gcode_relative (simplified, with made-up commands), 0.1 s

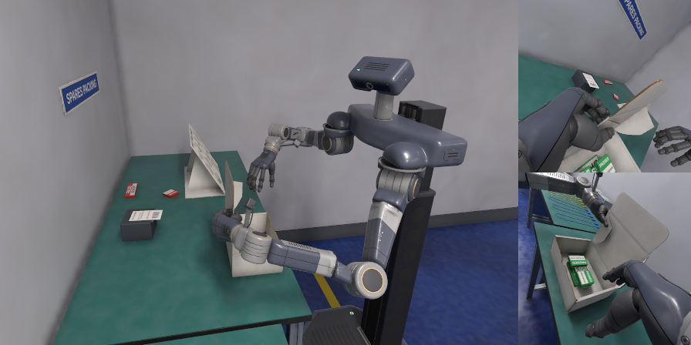R 392 -161 1003, 7 20 -98, 72 67 19, 86, tips 15 -4 125, 21 95 127, 4 99 125, -12 100 121, -28 100 105. L 554 73 1026, -36 -91 -21, -93 37 0, 5, tips 16 -36 123, 23 -56 125, 4 -56 124, -12 -54 121, -27 -56 109. Base. Camera 679 1018 1552, -20 -90 -38, -98 21 1

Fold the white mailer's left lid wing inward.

T1 G91 G1 X5.4 Y-21.3 Z2.2 A1.7 B-1.0 C5.3 S87.7
T2 G91 G1 X0.0 Y0.0 Z0.0 A0.0 B0.0 C0.0 S0.0
T2 M100 (thumb) -0.4 4.0 3.0
T2 M100 (index) -0.2 -2.8 2.0
T2 M100 (middle) -0.4 -0.9 0.9
